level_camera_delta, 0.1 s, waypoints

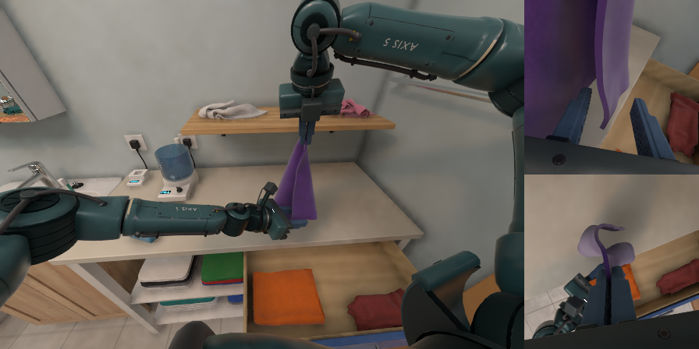R 101 167 379, 13 95 29, 99 -11 -9, 3. L 107 407 352, 82 42 39, 43 0 -90, 42. Base. Head -19 36. Camera 1417, 0 58 81, 100 0 0

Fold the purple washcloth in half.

R500499500500500500499 L499499500500500501500 E502501
